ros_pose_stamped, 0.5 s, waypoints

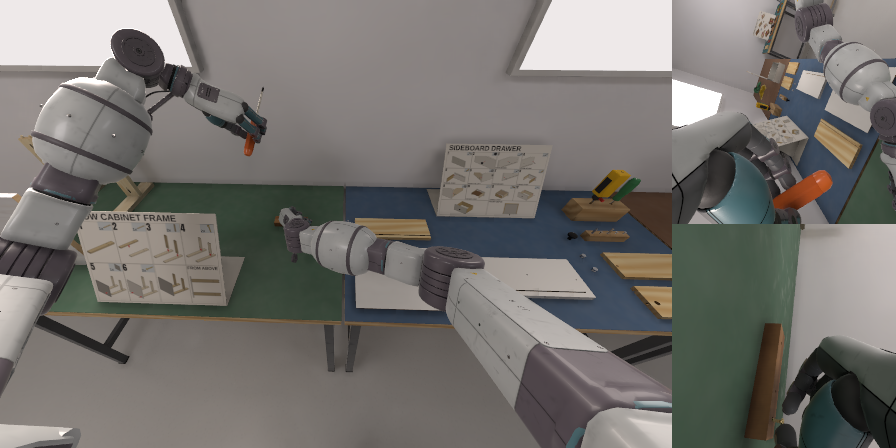R 836 166 839, 75 -37 -55, 50 86 12, 4, tips 24 41 134, 27 76 136, 9 54 93. L 758 265 1233, 54 -19 -82, 23 97 -8, 20, tips 23 -40 152, 33 -80 154, 9 -80 153. Base. Head 2 46. Camera 127 3 1536, 70 3 -72, 4 -100 0
right_pose: {position: {x: 0.8364, y: 0.1664, z: 0.8394}, orientation: {x: 0.256, y: 0.842, z: -0.074, w: 0.469}}
right_gripper: {position: 0.0035}
right_thumb: {thumb_x: 0.0243, thumb_y: 0.0411, thumb_z: 0.1335}
right_index: {index_x: 0.0268, index_y: 0.0758, index_z: 0.1358}
right_middle: {middle_x: 0.0086, middle_y: 0.0544, middle_z: 0.0928}
left_pose: {position: {x: 0.7577, y: 0.2648, z: 1.2335}, orientation: {x: 0.100, y: 0.949, z: -0.072, w: 0.292}}
left_gripper: {position: 0.0197}
left_thumb: {thumb_x: 0.0230, thumb_y: -0.0400, thumb_z: 0.1522}
left_index: {index_x: 0.0332, index_y: -0.0802, index_z: 0.1543}
left_middle: {middle_x: 0.0093, middle_y: -0.0800, middle_z: 0.1534}
base: {forward: 0.0000, left: 0.0000, turn_left: 0.000}
head: {pan: 0.036, tilt: 0.802}

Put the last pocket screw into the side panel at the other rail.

right_pose: {position: {x: 0.8363, y: 0.1658, z: 0.8292}, orientation: {x: 0.257, y: 0.842, z: -0.074, w: 0.469}}
right_gripper: {position: 0.0037}
right_thumb: {thumb_x: 0.0244, thumb_y: 0.0409, thumb_z: 0.1336}
right_index: {index_x: 0.0265, index_y: 0.0753, index_z: 0.1361}
right_middle: {middle_x: 0.0085, middle_y: 0.0546, middle_z: 0.0934}
left_pose: {position: {x: 0.7576, y: 0.2644, z: 1.2338}, orientation: {x: 0.100, y: 0.949, z: -0.072, w: 0.292}}
left_gripper: {position: 0.0049}
left_thumb: {thumb_x: 0.0245, thumb_y: -0.0570, thumb_z: 0.1470}
left_index: {index_x: 0.0323, index_y: -0.0727, index_z: 0.1522}
left_middle: {middle_x: 0.0085, middle_y: -0.0727, middle_z: 0.1508}
base: {forward: -0.0001, left: 0.0001, turn_left: 0.000}
